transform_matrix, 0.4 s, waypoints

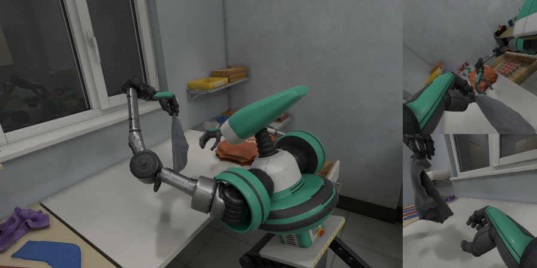R 535 -87 948, -16 77 -62, 89 39 25, 39, tips 15 20 124, 21 74 126, 4 75 125, -12 75 122, -27 77 109. L 536 94 1164, 0 -30 -95, 3 95 -30, 0, tips 15 -52 120, 22 -57 125, 5 -50 123, -13 -50 122, -28 -52 110. Base. Camera -306 691 1442, 70 -62 -35, -69 -72 -9
right matrix: -0.432 0.888 -0.158 0.535 0.515 0.386 0.765 -0.087 0.741 0.249 -0.624 0.948; gripper: 0.039; thumb: 0.015 0.020 0.124; index: 0.021 0.074 0.126; middle: 0.004 0.075 0.125; ring: -0.012 0.075 0.122; little: -0.027 0.077 0.109
left matrix: -1.000 0.028 -0.004 0.536 0.028 0.953 -0.301 0.094 -0.005 -0.301 -0.954 1.164; gripper: 0.000; thumb: 0.015 -0.052 0.120; index: 0.022 -0.057 0.125; middle: 0.005 -0.050 0.123; ring: -0.013 -0.050 0.122; little: -0.028 -0.052 0.110
base: 0.000 0.000 0.000

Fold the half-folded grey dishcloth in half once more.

right matrix: -0.432 0.888 -0.158 0.535 0.516 0.388 0.764 -0.087 0.740 0.249 -0.625 0.948; middle: 0.004 0.074 0.125; little: -0.027 0.076 0.109
left matrix: -1.000 0.026 -0.004 0.536 0.026 0.953 -0.300 0.094 -0.004 -0.300 -0.954 1.165; thumb: 0.018 -0.068 0.111; index: 0.020 -0.041 0.119; middle: 0.005 -0.048 0.122; ring: -0.013 -0.049 0.122
